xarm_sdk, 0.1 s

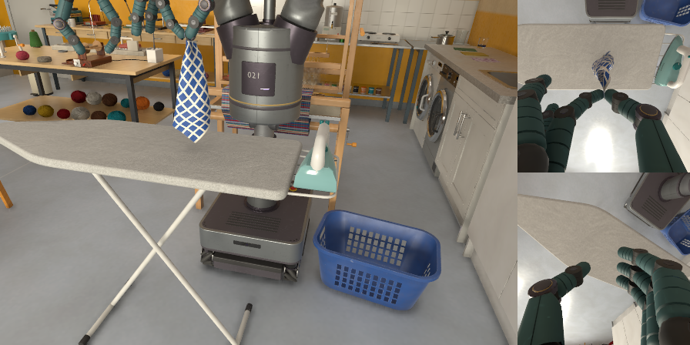R 602 -445 1171, 4 8 -100, -50 86 5, 60, tips 0 -45 232, 37 42 235, 0 43 235, -37 43 235. L 700 -82 1246, 0 0 -100, 0 100 0, 0, tips 0 16 233, 37 -124 232, 0 -11 236, -37 -124 232. Camera 1642 345 1340, -87 -19 -46, -23 97 3
right.set_servo_cartesian([602.0, -445.0, 1170.7, 177.1, 4.4, -150.0])
right.set_gripper_position(251)
right.move_thumb(0.0, -45.4, 232.2)
right.move_index(36.8, 42.4, 234.7)
right.move_middle(0.0, 42.5, 234.6)
right.move_ring(-36.8, 43.0, 234.6)
left.set_servo_cartesian([700.1, -81.6, 1246.1, 179.9, 0.0, 179.9])
left.set_gripper_position(0)
left.move_thumb(0.0, 16.0, 232.9)
left.move_index(36.8, -124.3, 231.8)
left.move_middle(0.0, -11.0, 235.9)
left.move_ring(-36.8, -123.9, 231.7)

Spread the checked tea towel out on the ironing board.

right.set_servo_cartesian([615.0, -432.1, 1157.3, 176.7, 6.9, -141.0])
right.move_thumb(0.0, -45.8, 232.3)
right.move_index(36.9, 42.5, 234.6)
right.move_middle(0.0, 42.6, 234.6)
right.move_ring(-36.9, 42.6, 234.5)
left.set_servo_cartesian([700.2, -80.3, 1254.3, 179.6, -0.2, 179.9])
left.move_thumb(0.0, -11.4, 219.4)
left.move_middle(0.0, 30.7, 212.4)
left.move_ring(-36.9, -124.7, 231.8)
